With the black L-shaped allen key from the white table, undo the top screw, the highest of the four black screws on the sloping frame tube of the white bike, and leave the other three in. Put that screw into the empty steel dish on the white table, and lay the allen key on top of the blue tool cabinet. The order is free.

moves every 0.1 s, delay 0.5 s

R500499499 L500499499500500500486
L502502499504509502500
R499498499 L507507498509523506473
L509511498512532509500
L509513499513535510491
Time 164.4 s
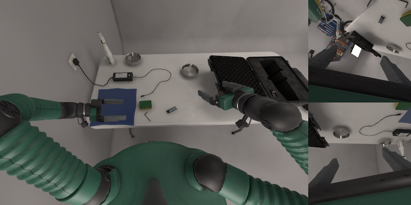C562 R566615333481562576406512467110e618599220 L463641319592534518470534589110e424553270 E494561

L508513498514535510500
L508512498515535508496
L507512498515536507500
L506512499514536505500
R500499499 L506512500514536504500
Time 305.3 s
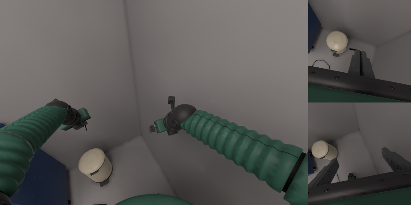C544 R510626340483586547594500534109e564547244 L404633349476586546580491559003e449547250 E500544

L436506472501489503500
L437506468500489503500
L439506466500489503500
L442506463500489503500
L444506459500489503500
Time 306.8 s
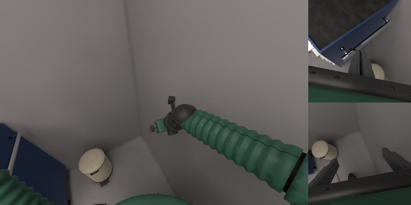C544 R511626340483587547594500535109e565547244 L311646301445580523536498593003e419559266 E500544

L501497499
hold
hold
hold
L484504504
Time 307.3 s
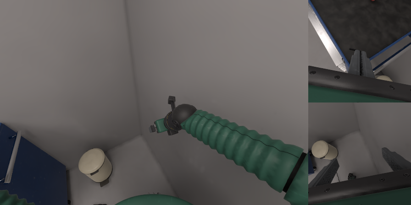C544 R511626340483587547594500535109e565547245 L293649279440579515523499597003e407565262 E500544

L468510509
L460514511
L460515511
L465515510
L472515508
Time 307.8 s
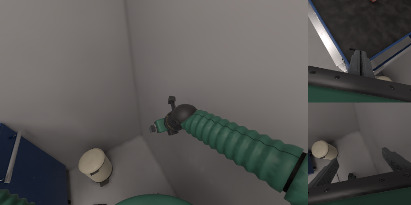C544 R511626340483587547594500534109e565547244 L293649279440579514523500597003e406565262 E500544

L483516505
L493517502
L499510500500500501500
L502503499
hold
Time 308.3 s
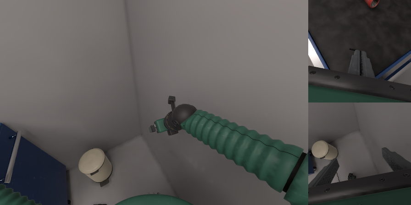C544 R511626340483587547594500535109e565547244 L273658285441579514522500597003e391583266 E500544

hold
hold
hold
hold
hold
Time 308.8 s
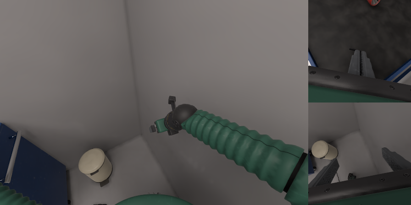C544 R511626340483587547594500534109e565547244 L270664286440579514523500597003e387591266 E500544

L502497498
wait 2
L501498499
hold
L501499499
L501501499
L501503499
L501503499
L502503499
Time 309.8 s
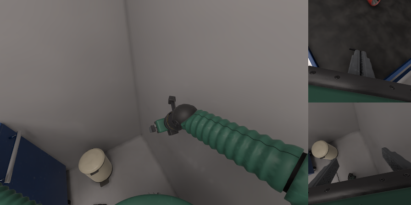C544 R511626340483587547594500534109e565547244 L270664286440579514523500597003e387591266 E500544

L502503499
L501503499
L501504499
L501506499
L501499499
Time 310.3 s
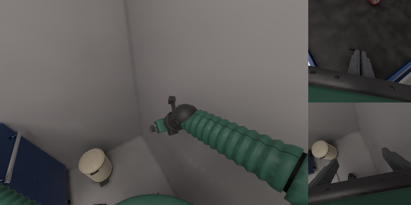C544 R511626340483587547594500534109e565547244 L270665286440579514523500597003e386592266 E500544

hold
hold
hold
hold
hold
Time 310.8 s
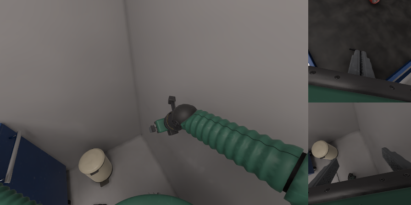C544 R511626340482586547594500534109e564547244 L269666286439578514523500597003e385593266 E500544

L501499499500500500515
hold
hold
hold
hold
L501499500
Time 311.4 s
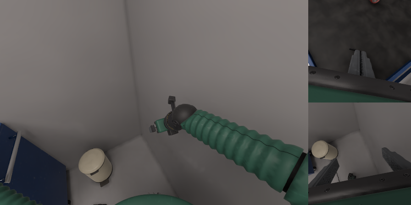C544 R511626340483587547594500534109e565547244 L270666286440579514523500597003e386592266 E500544

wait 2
L504493499
L509480498
L517468495500500500510
L528463492
L538465490500500500523
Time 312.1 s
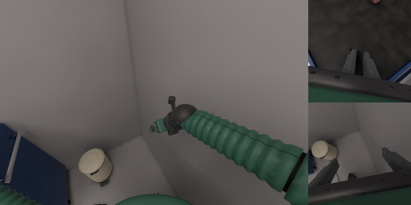C544 R511626340483587547594500534109e565547244 L270666286440579514523500597018e386592266 E500544

L546468488
L551470487500500499518
L552471486
L543476488
L524487493
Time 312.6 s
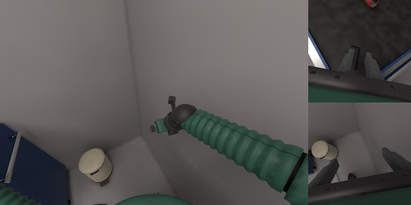C544 R511626340483587547594500534109e565547244 L278655284440578514523500597035e393581266 E500544

hold
hold
hold
hold
hold
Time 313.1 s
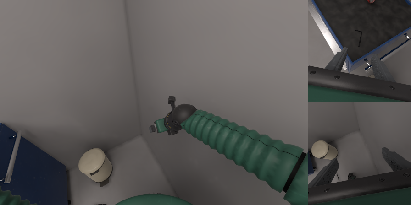C544 R511626340483587547594500534109e564547244 L301641279439578514523500597060e413560261 E500544

L503497499
L503497499
L502497499
hold
hold
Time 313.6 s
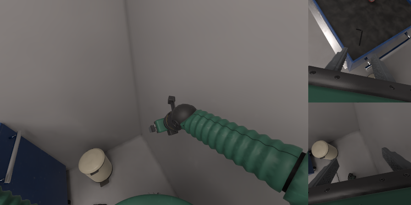C544 R511626340483587547594500534109e565547244 L301642278440579514523500597060e415559260 E500544

hold
hold
hold
hold
hold
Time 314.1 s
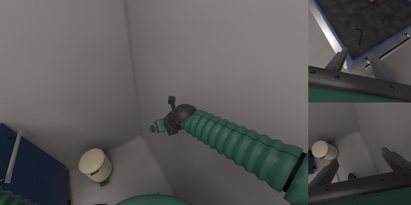C544 R511626340483587547594500534109e565547244 L302641278440579514523500597060e415559260 E500544

hold
hold
hold
hold
hold
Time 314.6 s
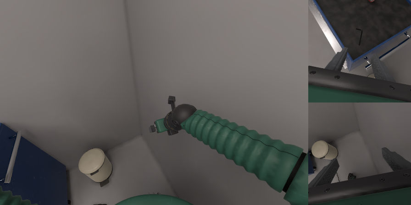C544 R511626340483587547594500534109e565547244 L302641278440579514523500597060e415559260 E500544

done
